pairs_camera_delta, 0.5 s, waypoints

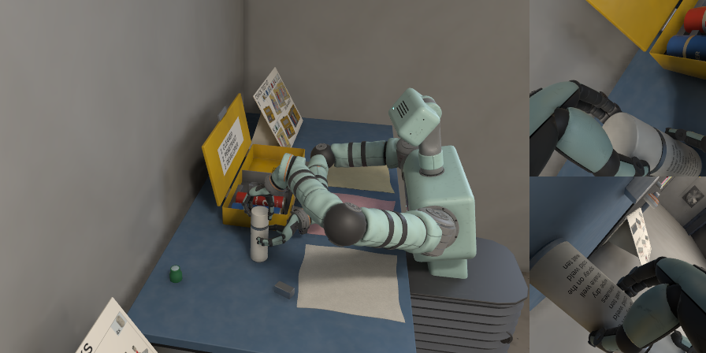R -10 173 1446, -100 5 8, -4 50 -86, 45, tips 13 12 104, 17 70 105, 4 70 106. L -17 107 1413, -4 88 48, 90 24 -37, 45, tips 13 -6 105, 18 -63 105, 4 -64 106. Base. Camera 946, 2 -87 -49

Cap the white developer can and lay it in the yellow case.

R: position x=+0 y=+0 z=+1 rotation rx=+0.1 ry=+0.1 rz=+0.0 grip=-15 thumb thumb_x=+4 thumb_y=+33 thumb_z=-10 index index_x=+0 index_y=-22 index_z=-4 middle middle_x=+0 middle_y=-12 middle_z=-3 | L: position x=+0 y=+6 z=+4 rotation rx=+0.0 ry=+0.0 rz=-0.1 grip=-15 thumb thumb_x=+1 thumb_y=-15 thumb_z=-1 index index_x=-1 index_y=+10 index_z=-2 middle middle_x=+0 middle_y=+5 middle_z=-1 | base forward=+0 left=+0 turn_left=+0.0
